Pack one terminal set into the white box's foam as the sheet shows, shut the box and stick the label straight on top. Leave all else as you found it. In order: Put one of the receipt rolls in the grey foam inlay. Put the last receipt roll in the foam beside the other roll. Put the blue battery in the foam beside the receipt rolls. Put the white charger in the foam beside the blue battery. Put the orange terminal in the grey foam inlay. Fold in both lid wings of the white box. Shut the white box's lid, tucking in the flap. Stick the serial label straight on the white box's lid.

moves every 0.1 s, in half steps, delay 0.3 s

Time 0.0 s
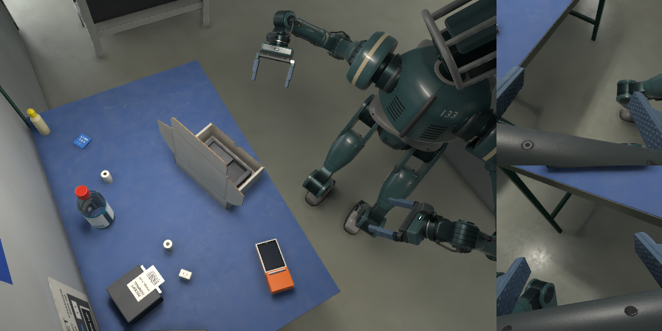C563 R542756465483562424405510529110e614762521 L618745343437563545566511575110e716750323

hold
R500494500 L500494500
R500482500e500482500 L500482500e500482500
R500466500e500464500 L500466500e500464500
R500454500e499456502 L500452500e498454499
R500450500e495456503 L500450500e497456497
R500454500e497458501 L500456500e498458499
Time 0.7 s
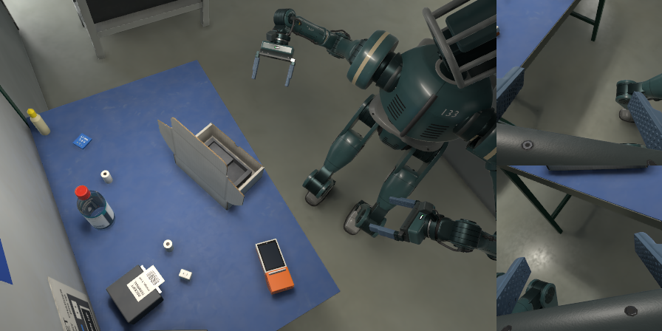C563 R542753465483562424405510529110e613760521 L618742343437563545566511575110e715749322

R500460500e500460500 L500460500e500460500
R500466500e503462499 L500464500e502462501
R500476500e508466496 L500476500e505468504
L500492500
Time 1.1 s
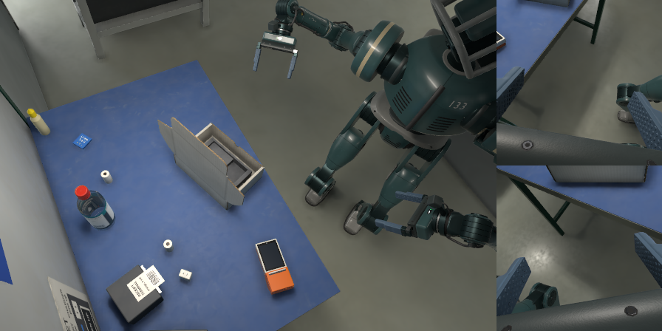C563 R542743465483563424405510529110e613751521 L618732343437564545566511575110e715739322

hold
hold
hold
hold
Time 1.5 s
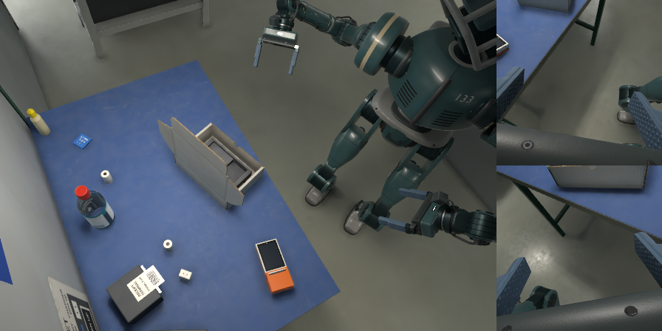C563 R542739465483563424405510529110e614744521 L618728343437563545566511575110e716733323

R463478485501506511500 L482470466504492508500
R423454472501510523500 L465440435506482513500
R411442464501510528500 L461428422508478515500
R415438463501510528500 L464428425507478517500
R421432459498510531500 L469422422506478519500
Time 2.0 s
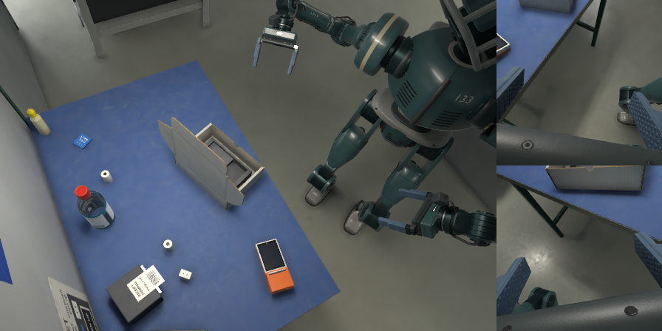C563 R539737464480562424405507531110e611744521 L617725340435562544564512576110e715732322

R426428456496510530500 L473420423506480519500
R436424453496508530500 L479420425506480519500
R446426454494506530500 L485418425506480521500
R467452472496502520500 L491414425506480521500
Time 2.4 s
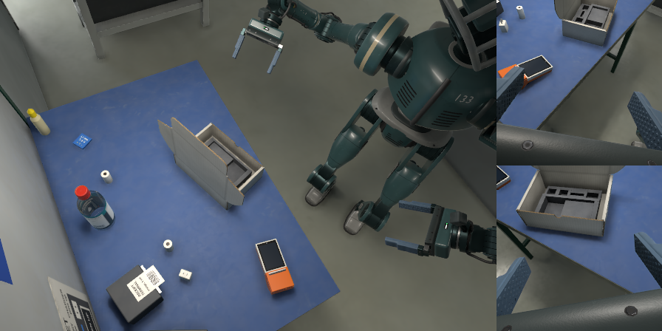C563 R521724455462556426408487538110e594741521 L609709323422551536549515586110e709728319

R488484492 L494414429506480521500
L500412430506478521500
R502500501 L503418435506480519500
L503450461503488511500
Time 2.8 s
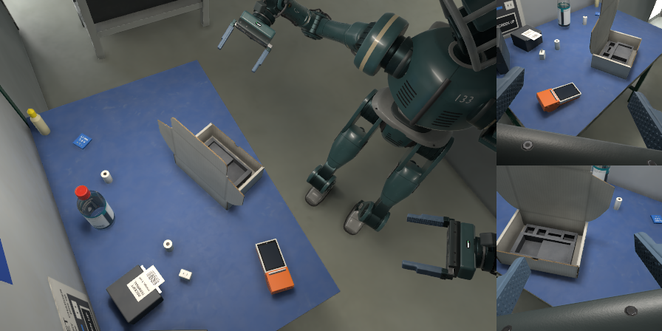C563 R510710447450545426414472542110e582736519 L605692307411537526534516593110e704722317

L501482485501496504500
R500500500
hold
hold
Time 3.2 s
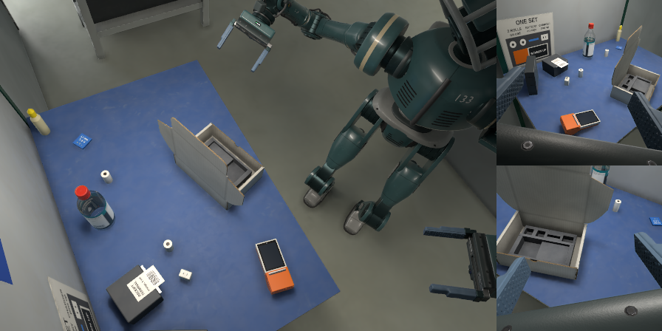C563 R510710447449545426414471542110e582737519 L605676294404524515519516597110e701716315

B504496498
B512490496
B521482493
B528476491
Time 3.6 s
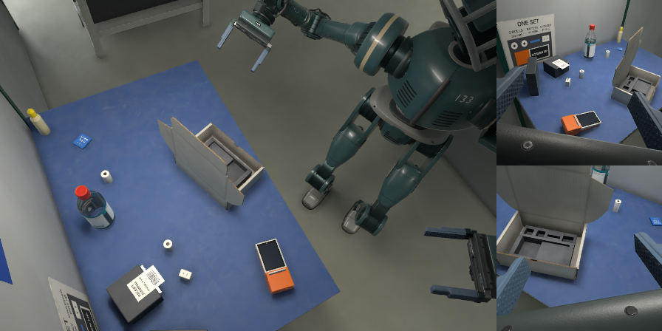C563 R510710447449545426414471542110e582737519 L605675294404524515519516597110e701716315

B533471489
B536468487
B538466486
B537467487
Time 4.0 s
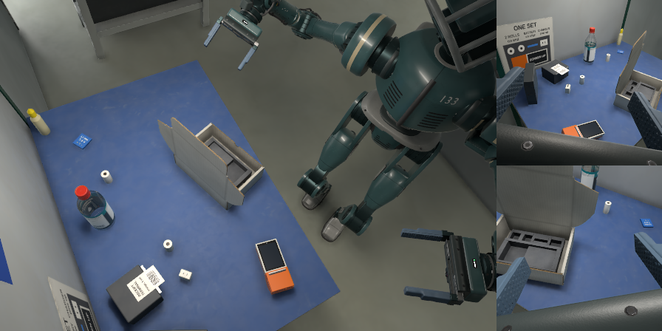C563 R497710448448545428415471544110e574737518 L589676293404524517521516596110e688716312

B534470489
B529474490
B524479491
B516486494
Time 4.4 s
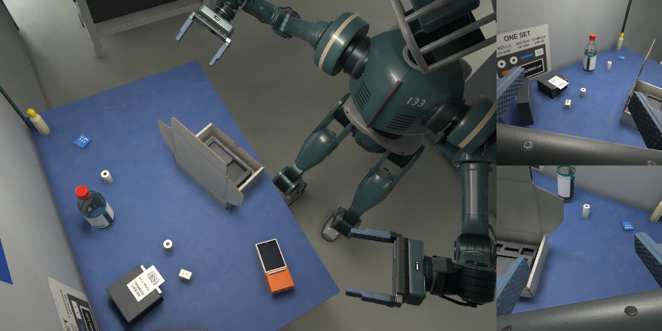C563 R476710451445545430417471547110e556737518 L562676292405524521525516595110e662716308

B508493497
B505496498
B511492496
B522484493
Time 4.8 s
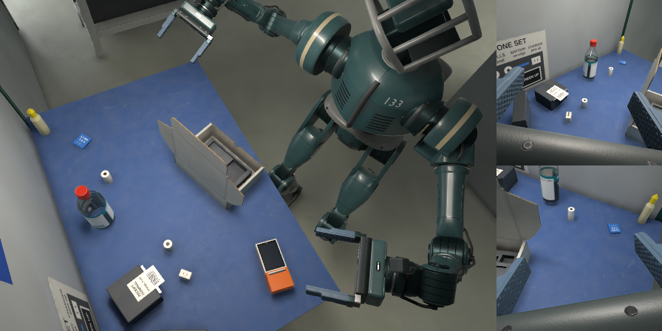C563 R464710453443545431418472549110e544737518 L546676292406524523527516595110e645716305

B533477489
B540471487
B544468485
B544467485
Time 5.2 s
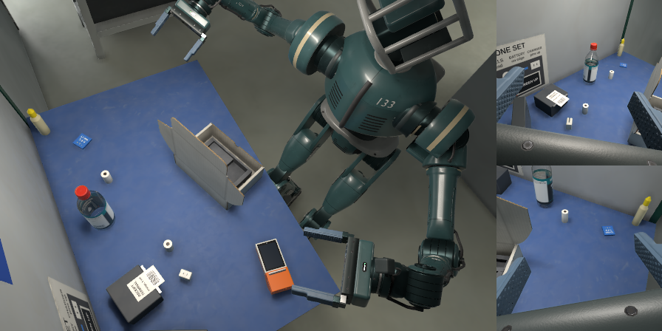C563 R458710454442545432419471550110e539737518 L537675292406524524529516594110e637716304

B543468485
B538472487
B530478490
B520485493
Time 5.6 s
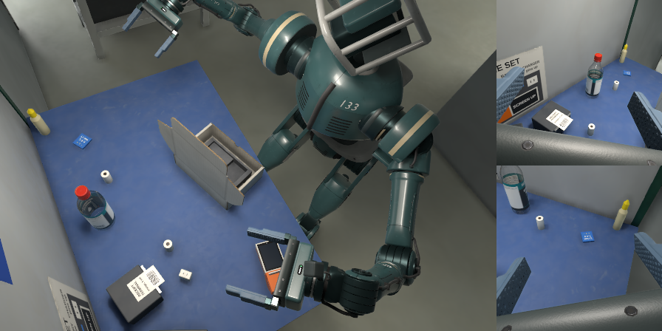C563 R436710457439545434421471554110e521737517 L508676291407524529533516593110e610716299

B510493497
hold
hold
hold
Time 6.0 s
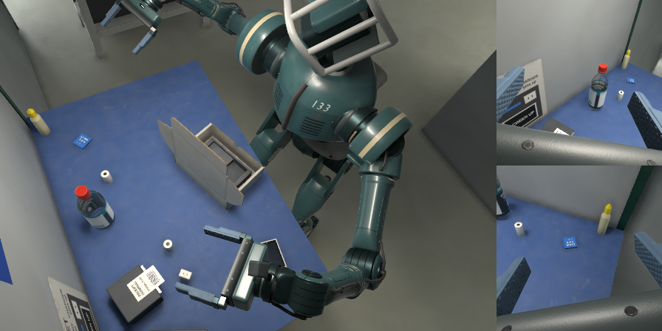C563 R422710459438545436422471556110e507737517 L489676292408524531536516592110e589716296

hold
hold
hold
R503546492496500488500
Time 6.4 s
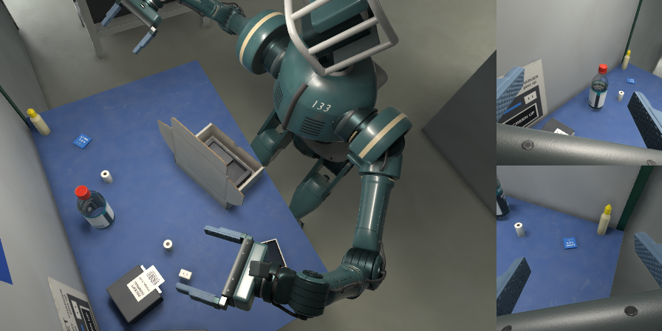C563 R422710459438545436422471556110e507737517 L490675292408524531535516592110e588716296

R505594485489502475460
R506612475489502471460
R507606466491502470460
R510602453492500468460
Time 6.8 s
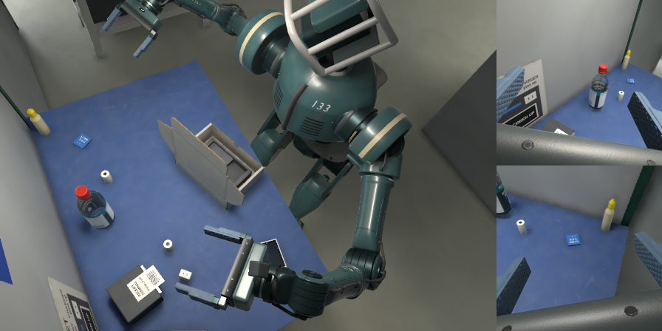C563 R423716458440547435421477557110e508737517 L490676292408524531535516592110e588716296

R511596441496498467463
R511584430500498468500
R512574420503496472500
R511558411506496475500
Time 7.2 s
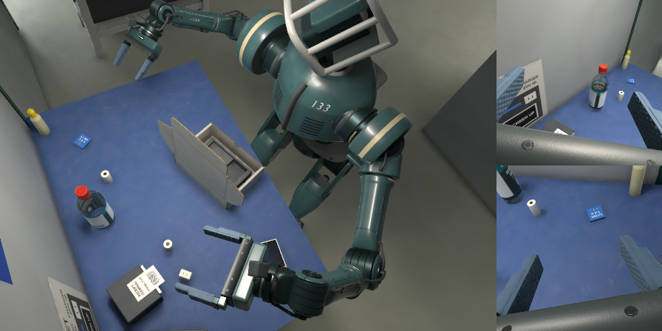C563 R424739449452555432419500558077e512742515 L490676292408524531535516592110e588716296

R510548402510496476500
R506536401515496480500e402450484
R503526402516498484500
R496516417516498491500
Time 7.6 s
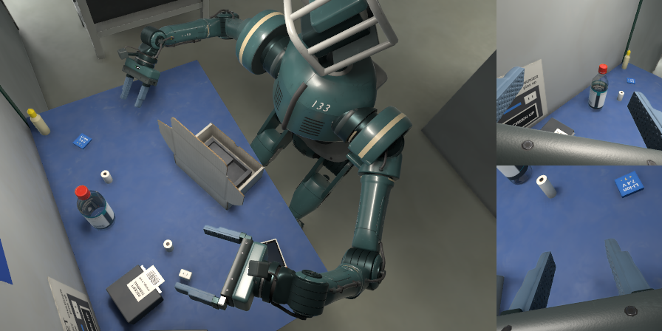C563 R426754431466566433419516556053e503740514 L490676292408524531535516592110e588716296

R491508432515500494500
R491506440514500496500e441500442
R484504434515500499500e455546415
R477502423518500502500e458564387
